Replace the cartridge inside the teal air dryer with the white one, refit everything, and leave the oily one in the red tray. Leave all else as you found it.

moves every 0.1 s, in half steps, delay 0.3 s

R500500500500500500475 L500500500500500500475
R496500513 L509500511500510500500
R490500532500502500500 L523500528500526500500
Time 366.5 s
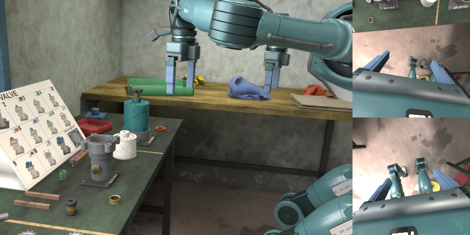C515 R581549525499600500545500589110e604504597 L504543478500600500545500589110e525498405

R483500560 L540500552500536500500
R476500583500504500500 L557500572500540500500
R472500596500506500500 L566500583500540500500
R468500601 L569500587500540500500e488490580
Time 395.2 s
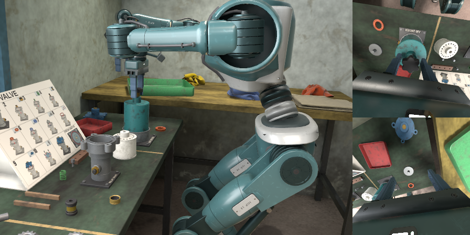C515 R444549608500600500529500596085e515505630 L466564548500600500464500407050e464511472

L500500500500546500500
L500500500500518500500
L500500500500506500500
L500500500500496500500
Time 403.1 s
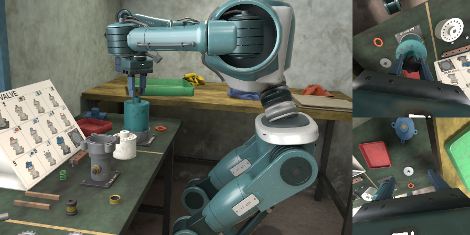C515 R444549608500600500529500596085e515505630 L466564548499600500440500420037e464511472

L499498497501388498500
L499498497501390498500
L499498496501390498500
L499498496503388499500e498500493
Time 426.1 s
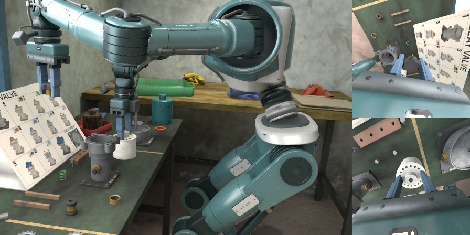C515 R460589508500600499529501596048e484521579 L419547459500600500418500558037e475508410

R502508501502500501466
hold
hold
hold
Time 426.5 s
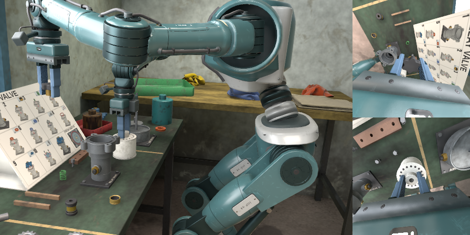C515 R460589508499600500529501596029e484521579 L419547459500600500418500558037e475509410

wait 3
R501486503
R501460503
R500422500
R501400498
R500390500
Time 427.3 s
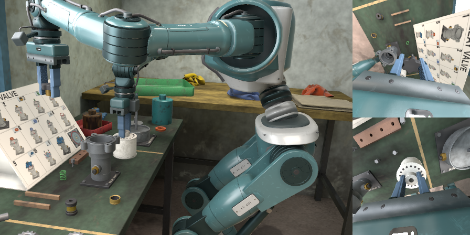C515 R460588508500600500529500596029e484521579 L419547459500600500418500558037e475509410

R499390504
R502394515
R505398531
R508412555
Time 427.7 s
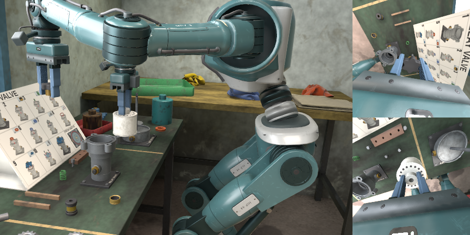C515 R460567508500600500529500596029e482511580 L419547459500600500418500558037e475509410

R510428576
R513452592
R515470601
R514482603501500498500
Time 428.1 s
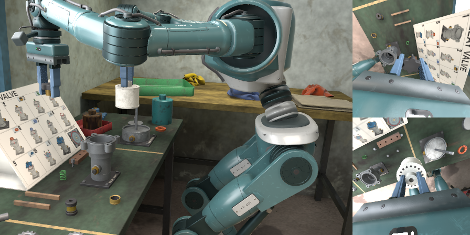C515 R461547517499600500529500596029e484500587 L419547459500600500418500558037e475509410

R514488597
R512492575
R509494553
R502498526
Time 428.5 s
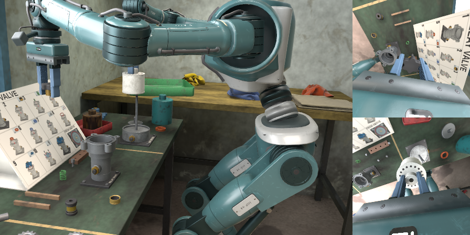C515 R464541535499600500529500596029e492498605 L419547459500600500418500558037e475509410

hold
hold
hold
R500510500
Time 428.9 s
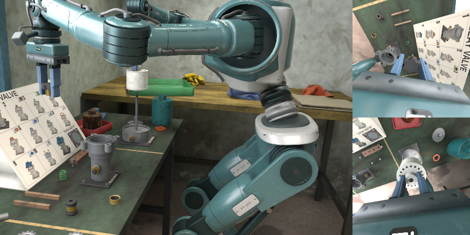C515 R465540548500600500529500596029e498498614 L419547459500600500418500558037e475509410

R500520500
R500524500498500499500
R500522500
R500520500
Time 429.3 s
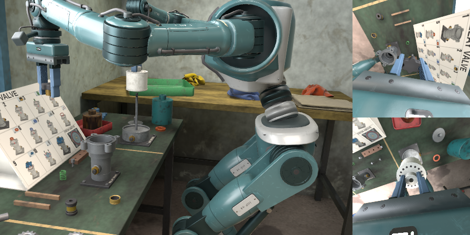C515 R465542548500600501529499596029e498499614 L419547459500600500418500558037e475509410

R500520500
R500526500
R500534500
R500550500
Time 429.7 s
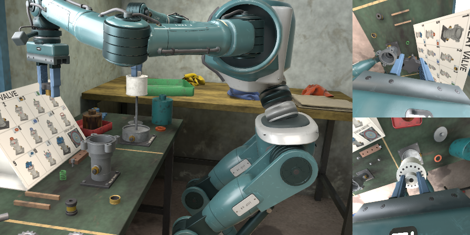C515 R465545548500600500529500596029e498501615 L419547459500600500418500558037e475509410

R500566500
R499580502
R499586502
R502590501
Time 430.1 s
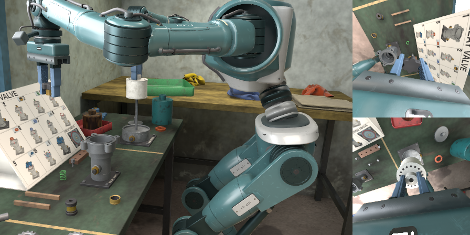C515 R465548547500600500529500596029e498503615 L420547459500600500418500558037e475508410

R502592501
R502592501
R500588500
R500576500
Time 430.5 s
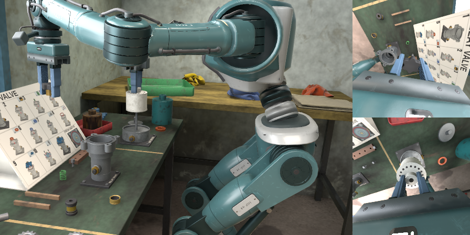C515 R465561547500600500529500596029e499509615 L420547459500600500418500558037e475509410

R501564503
R501556503
R501552503
hold
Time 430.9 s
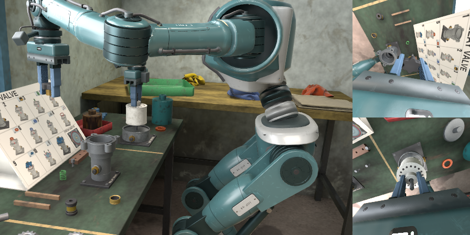C515 R465573547500600500529500596029e499515615 L419547459500600500418500558037e475509410

R502530501
hold
hold
R502532501
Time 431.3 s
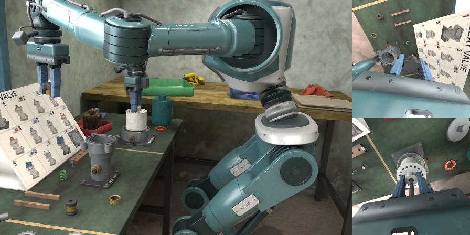C515 R465577547500600499529501596029e499517615 L419547459500600500418500558037e475509410

R502538501
R502540501
R501538503
R501534503
hold
